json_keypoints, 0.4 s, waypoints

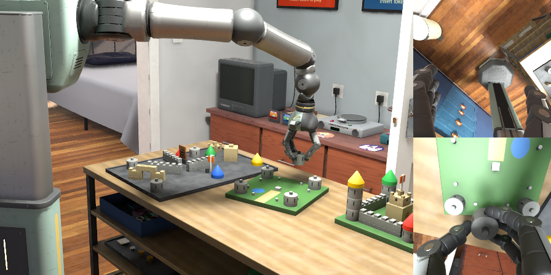R 306 -762 114, 1 4 -100, 36 93 4, 33, tips 0 -23 144, 23 14 144, 0 28 148, -23 16 145. L 499 252 424, 0 0 -100, 0 -100 0, 126, tips 0 76 145, 23 -74 147, 0 -74 147, -23 -74 147. Base. Camera -1348 -641 613, 96 10 -26, 11 -99 1
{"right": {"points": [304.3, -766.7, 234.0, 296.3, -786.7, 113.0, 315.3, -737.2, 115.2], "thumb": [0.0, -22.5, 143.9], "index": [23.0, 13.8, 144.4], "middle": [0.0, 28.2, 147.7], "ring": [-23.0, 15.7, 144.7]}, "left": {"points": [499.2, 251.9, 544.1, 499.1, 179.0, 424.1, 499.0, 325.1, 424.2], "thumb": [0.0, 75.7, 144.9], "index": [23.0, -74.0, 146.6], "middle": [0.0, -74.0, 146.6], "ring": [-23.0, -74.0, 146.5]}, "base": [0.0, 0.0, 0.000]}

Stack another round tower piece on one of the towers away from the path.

{"right": {"points": [272.2, -817.9, 220.6, 266.8, -830.2, 99.9, 280.4, -794.6, 101.7], "thumb": [0.0, -0.3, 135.1], "index": [23.0, 7.3, 142.0], "middle": [0.0, 3.3, 139.7], "ring": [-23.0, 8.2, 141.9]}, "left": {"points": [499.1, 252.7, 544.4, 499.0, 179.7, 424.4, 498.9, 325.8, 424.4]}, "base": [0.1, 0.1, 0.000]}
